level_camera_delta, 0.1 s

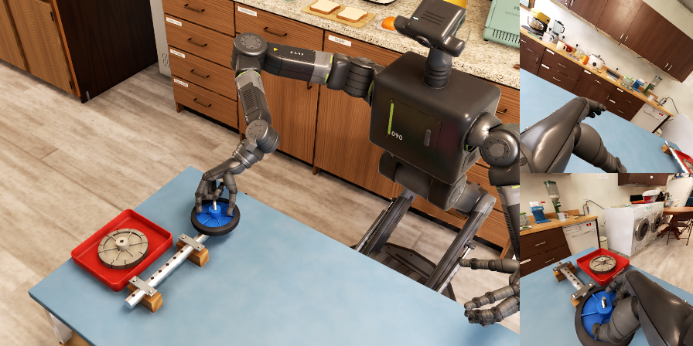R -116 955 958, -9 77 -64, -99 -1 12, 39, tips 14 9 124, 15 84 126, 6 43 72, -10 40 63, -22 39 56. L 395 825 623, -92 35 17, 21 10 97, 96, tips 15 12 123, 21 -106 124, 4 -106 125, -13 -107 122, -28 -104 102. Base. Camera 1899, 0 66 75, 100 0 0

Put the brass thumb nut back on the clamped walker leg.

R499489511500503500504t501497500i500503500m500500501r500500502l500500501 L500500500500500500500 B500500500
